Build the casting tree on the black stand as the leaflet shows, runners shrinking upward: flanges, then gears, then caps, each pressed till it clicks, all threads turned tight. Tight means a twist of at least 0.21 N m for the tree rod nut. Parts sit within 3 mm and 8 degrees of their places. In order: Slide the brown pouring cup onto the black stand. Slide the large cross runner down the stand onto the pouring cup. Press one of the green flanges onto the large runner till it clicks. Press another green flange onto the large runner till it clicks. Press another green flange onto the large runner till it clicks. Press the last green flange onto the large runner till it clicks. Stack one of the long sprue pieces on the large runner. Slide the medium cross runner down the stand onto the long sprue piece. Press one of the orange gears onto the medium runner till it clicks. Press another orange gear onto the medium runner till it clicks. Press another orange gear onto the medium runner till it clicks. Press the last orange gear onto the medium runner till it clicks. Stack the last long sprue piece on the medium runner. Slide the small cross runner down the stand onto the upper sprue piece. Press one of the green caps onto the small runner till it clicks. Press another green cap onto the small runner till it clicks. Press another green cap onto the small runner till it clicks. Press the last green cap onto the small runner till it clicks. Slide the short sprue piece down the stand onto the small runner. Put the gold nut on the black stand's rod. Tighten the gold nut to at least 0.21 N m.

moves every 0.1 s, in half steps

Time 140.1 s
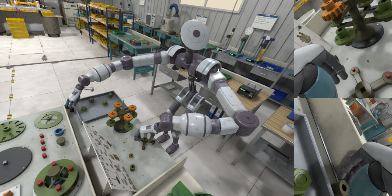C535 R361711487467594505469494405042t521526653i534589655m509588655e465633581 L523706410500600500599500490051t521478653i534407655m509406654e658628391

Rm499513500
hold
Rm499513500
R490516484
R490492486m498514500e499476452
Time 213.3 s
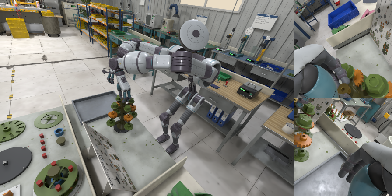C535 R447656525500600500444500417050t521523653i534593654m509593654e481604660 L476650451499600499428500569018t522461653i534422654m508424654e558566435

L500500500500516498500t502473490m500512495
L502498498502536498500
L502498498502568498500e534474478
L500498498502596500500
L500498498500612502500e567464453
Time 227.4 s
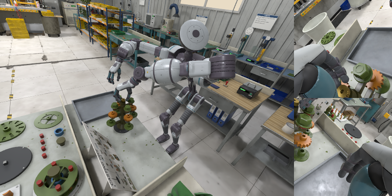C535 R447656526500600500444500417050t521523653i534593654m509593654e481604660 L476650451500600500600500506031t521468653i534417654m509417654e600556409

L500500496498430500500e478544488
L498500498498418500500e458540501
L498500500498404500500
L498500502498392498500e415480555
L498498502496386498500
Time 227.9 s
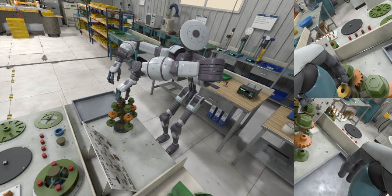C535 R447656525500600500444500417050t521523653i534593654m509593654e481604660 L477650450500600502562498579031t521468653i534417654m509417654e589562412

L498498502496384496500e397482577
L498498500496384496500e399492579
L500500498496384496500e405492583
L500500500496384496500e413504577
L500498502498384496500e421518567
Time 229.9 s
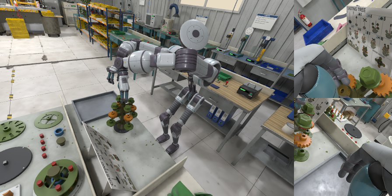C535 R447656525500600500444500417050t521523653i534593654m509593654e481604660 L476650450501600500468500595022t522465653i534424654m509421654e563561433

L502500500502614502500t502472491i498508497m499512495
L502500500502614502500t503468489i498513496m499514495e585482435
L502500498502614502500
L500500498502614502500t502470489e599506425
L500500496502614504500m499513494
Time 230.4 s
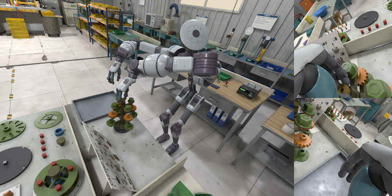C535 R447656526500600500444500417050t521523653i534593654m509593654e481604660 L476650451502600499554499584018t523462653i534425654m509423654e583558418

L500500498502608504500t501470489e595528431
L500500496504600504500e581528445
L498500496504592502500e564518461
L496500496504580502500
L496500498502570502500e534528474
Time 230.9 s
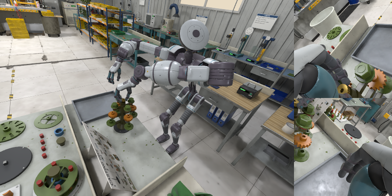C535 R447656525500600500444500417050t521523653i534593654m509593654e481604660 L477651451501600499599499510017t524462653i534425654m508423654e600563406

L496500498504564502500
L494500498504564502500t499470489m500512495
L494498498504564502500e506592468
L494498498502564500500e496610470
L494498500502564500500
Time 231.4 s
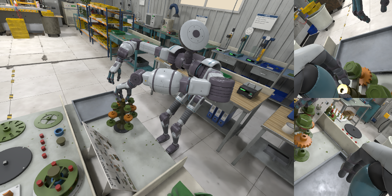C535 R448656525500600500444500417050t521523653i534593654m509593654e481604660 L477651451500600498590499456017t523462653i534425654m508423654e603580399

L492498500504570500500
L492498502504576500500t498471489
L492498502502582500500e446558515
L492496502502590500500e428548527
L492496502502600500500m500511496e408536541
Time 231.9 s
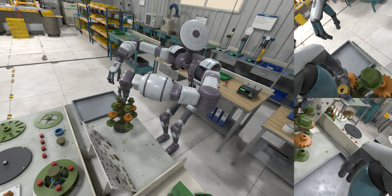C535 R448656525500600500444500417050t521523653i534593654m509593654e481604660 L477651450499600499540500408017t523462653i534425654m508423654e593597400

L492498504502608498500e395530555
L492496506500612498500e389516567
L492498506500614498500t501472490i497511496m500512495e387494577
L492498506498616498500e393480583
L494498508498616498500e403480583
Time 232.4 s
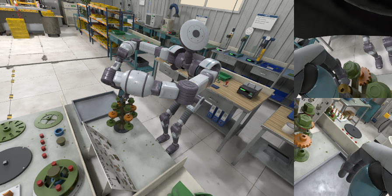C535 R447656525500600500444500417050t521523653i534593654m509593654e481604660 L477651450498600501447500415017t526461653i534423654m508423654e569600415

L496498508498608498500t499474491e423478573
L496498508498570498500e453476549
L498498506498530498500m500511495e476484524
L498498506498506498500t496474490m500510495
hold
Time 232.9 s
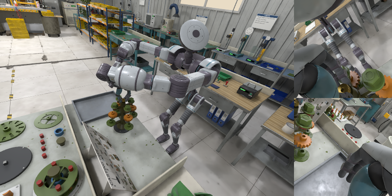C535 R447656525500600500444500417050t521523653i534593654m509593654e481604660 L476651450499600501417500444017t527461653i534423654m508424654e559596424

hold
L498498506500494500500t498487496i499506498m500506498
L500498506500490500500t500501500i500501500m500501500e502486498
L500498506500480500500i500499500m500500501e508478494
L498498506500466500500m500499500
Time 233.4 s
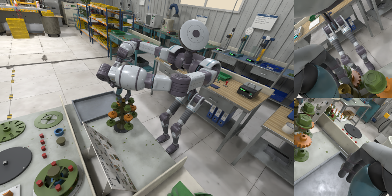C535 R447656525500600500444500417050t521523653i534593654m509593654e481604660 L476650451499600500423500437021t527464653i534422655m508423655e559594424

L498498504500434500500t500499500e538496464
L498500502500406500500t499499500i500499500m500498500
L502498500502390500500t499503500i500496500m500495500
L504498500504384500500t497503499i499495500m500495500
L502496500504384502500t496502499m501496500e609490427
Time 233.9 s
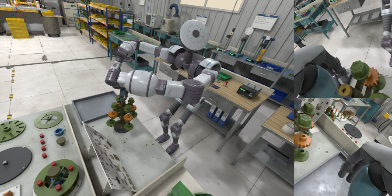C535 R447656525500600500444500417050t521523653i534593654m509593654e481604660 L476651451501600498496498400030t525468653i534417655m508418654e575594411

L500496500502386502500t495501499i500499500m501498500
L500498500502392502500e601456451
L502500500502398504500m500499500
L502500500502410504500t500499500e576434479
L502500500502422504500
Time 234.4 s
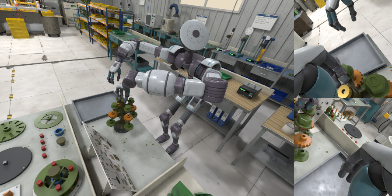C535 R447656525500600500444500417050t521523653i534593654m509593654e481604660 L476651451501600499574498432032t521469653i534416655m509416654e597583401

L502500500502428502500e536412510
L502502500500432502500
L500498500500436502500
L500500502500440502500
L500500500498442502500e491416544
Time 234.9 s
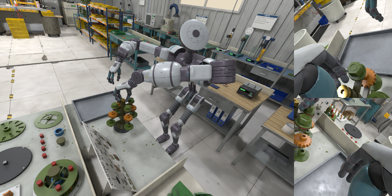C535 R447656525500600500444500417050t521523653i534593654m509593654e481604660 L476651451500600501598500482031t521468653i534416655m509416654e601561406

L502502498498442500500e492450528
L500500498498438500500e490494508
L500500498498434500500e484530492
L498500498498430500500e476546488
L498500498498418500500e454536505
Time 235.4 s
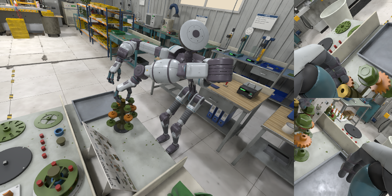C535 R447656525500600500444500417050t521523653i534593654m509593654e481604660 L476651450500600501593499537031t521468653i534416655m509416654e598560408

L498500500498402498500
L498498502496392498500e413476559
L498498502496386498500
L498498502496384498500e399480579
L500500500496384496500
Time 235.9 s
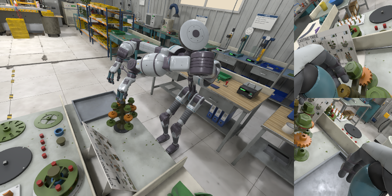C535 R447656526500600500444500417050t521523653i534593654m509593654e481604660 L476650450499600502524498597031t521468653i534416655m509416654e579559420

L500498498496386496500e407508573
L500500500496386494500e415518569
L500500500498384494500e421514571
L500500502498386494500
L500498502498420496500
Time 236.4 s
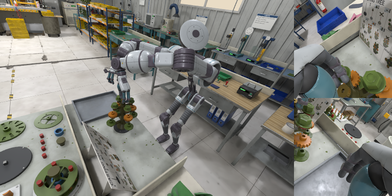C535 R447656526500600500444500417050t521523653i534593654m509593654e481604660 L476650450499600501433499575031t521468653i534416655m509416654e560562435

L500502500498464496500
L502500498
hold
hold
hold
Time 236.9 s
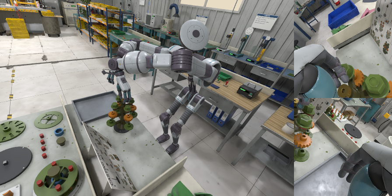C535 R447656525500600500444500417050t521523653i534593654m509593654e481604660 L477650450500600500428500569031t521468653i534416655m509416654e558564437

L498500500500504500500i500501500m500501500
L500500500500510500500t500497500i500505500m500504500
L500500500500520500500t500493500m500505500
L500500500500534500500t500491500i500505500m500505500e516482494
L500500500500564502500t500497500i500505500m500505500
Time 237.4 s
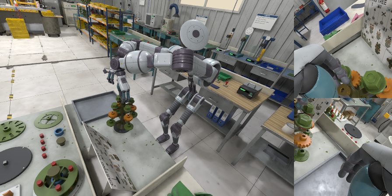C535 R447656525500600500444500417050t521523653i534593654m509593654e481604660 L476650450501600500442500581022t521463653i534421655m509421655e559563436

L502500498500592502500t500501500i500501500m500501500e552464465
L502500498500610502500t501490497i499505498m500506497
L502500498500614502500t502477493i498510496m499510495e579474441
L500502500502616502500t503468488i498513495m499514493e589484433
L500500498502616502500t502470489m499513495
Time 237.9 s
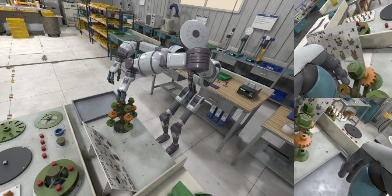C535 R447656526500600500444500417050t521523653i534593654m509593654e481604660 L476650451501600500532500595018t522462653i534425653m508422654e575556425

L500500498502616502500t502470489i498512496m500514495e601512421
L500500496502612502500
L500500496502604502500e589532433
L498502496504594504500e575526449
L498500498504586504500e560518463
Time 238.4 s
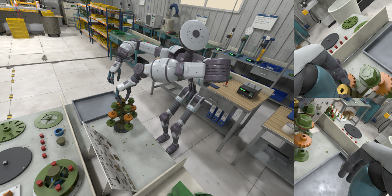C535 R447656525500600500444500417050t521523653i534593654m509593654e481604660 L477651451501600499594500533018t522462653i534426653m509423654e596561409

L498500498504576502500
L496500498502568502500
L496500498504564502500
L494500500504564502500e514574468
L494500500504564500500e506608464
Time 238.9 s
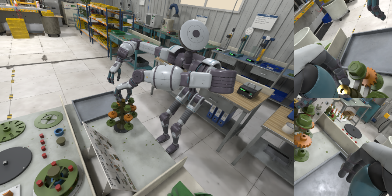C535 R447656525500600500444500417050t521523653i534593654m509593654e481604660 L477651451500600499597500475018t522463653i534426653m509423654e603570402

L494498500502564500500e494628468
L494498500502568500500t501470489i498510497
L494498500502572500500
L494498502504576500500
L494498502502584500500t499471489m499512494e440554519
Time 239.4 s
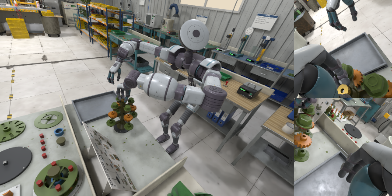C535 R447656525500600500444500417050t521523653i534593654m509593654e481604660 L477651450500600499565500424018t523463653i534425654m509423654e599595398

L492498502502594500500
L492498504502602500500t499473490i498510497m500511495e403536545
L492498504502608498500e391524559
L494498506500614498500t502473490i497512496m500512495e389504569
L494498506498616498500e391490577
